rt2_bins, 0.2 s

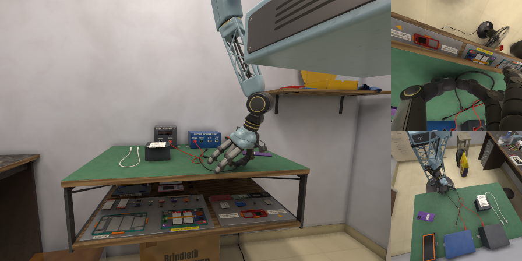R 526 -11 837, 34 12 -93, -6 99 11, 0, tips 0 -14 158, 30 107 170, 0 6 161, -30 107 169. Camera -81 423 1076, 92 -38 -12, -38 -92 1

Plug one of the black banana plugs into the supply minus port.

0 128 128 128 128 128 128 255 128 125 129 128 133 125 128 133 129 128 132 126
